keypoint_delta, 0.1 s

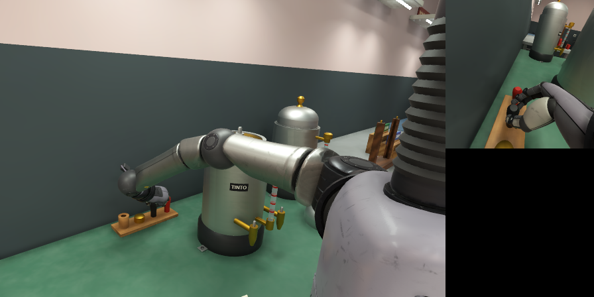R -194 459 848, -29 80 53, 87 0 49, 18, tips 12 22 105, 21 52 106, 6 53 105, -9 34 53. Base. Camera 525, 2 29 96, 100 -7 0

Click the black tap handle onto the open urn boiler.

R500494500513500506487500492t501508499i499494498m500498499r500500499 B500500500
